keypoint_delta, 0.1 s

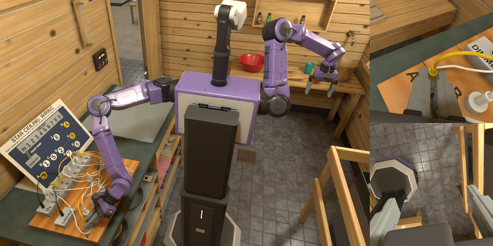R 673 661 1095, 0 100 0, 97 0 -24, 94. L -386 957 556, -66 58 -48, -58 0 81, 11. Base. Camera 1023, 0 62 79, 100 -1 0

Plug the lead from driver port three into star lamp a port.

R500501501 L500502501491500512508500488 B500500500
